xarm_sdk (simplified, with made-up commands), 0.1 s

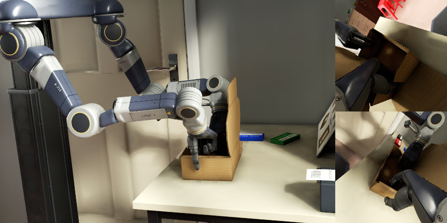R 517 16 55, -1 0 -100, -21 98 0, 26, tips 15 26 124, 24 67 125, 7 67 125, -10 40 67, -22 39 60. L 502 223 21, 25 15 -96, -6 99 14, 0, tips 19 -38 125, 20 -53 126, 3 -44 121, -10 -40 66, -22 -39 60. Base. Camera 1125 -1115 498, -52 83 -21, 85 51 -7
right.set_servo_cartesian([516.7, 16.4, 55.3, 179.8, -0.3, -167.8])
right.set_gripper_position(230)
right.move_thumb(14.9, 26.1, 124.1)
right.move_index(23.7, 67.4, 125.2)
right.move_middle(6.7, 66.9, 125.2)
right.move_ring(-10.2, 40.4, 66.5)
right.move_little(-21.6, 38.6, 59.6)
left.set_servo_cartesian([502.5, 223.0, 20.7, 171.8, 14.9, -178.5])
left.set_gripper_position(0)
left.move_thumb(19.3, -37.7, 124.5)
left.move_index(20.4, -53.0, 126.2)
left.move_middle(3.5, -43.9, 121.1)
left.move_ring(-10.0, -39.8, 65.8)
left.move_little(-21.7, -39.2, 59.5)
base.move(0.0, 0.0, 0.0)

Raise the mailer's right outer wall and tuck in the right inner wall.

right.set_servo_cartesian([517.8, 16.5, 53.6, 179.7, -0.3, -167.8])
right.set_gripper_position(233)
right.move_thumb(15.0, 25.5, 124.9)
right.move_index(23.5, 66.7, 125.3)
right.move_middle(6.6, 67.7, 125.7)
right.move_ring(-10.2, 40.2, 66.7)
right.move_little(-21.0, 38.7, 59.4)
left.set_servo_cartesian([502.1, 221.0, 7.2, 171.5, 14.2, -178.8])
left.set_gripper_position(2)
left.move_thumb(17.5, -55.1, 118.1)
left.move_index(21.0, -56.2, 127.7)
left.move_middle(4.7, -41.8, 119.4)
left.move_ring(-9.8, -39.9, 66.6)
left.move_little(-21.1, -39.2, 60.4)
base.move(0.0, 0.2, 0.0)
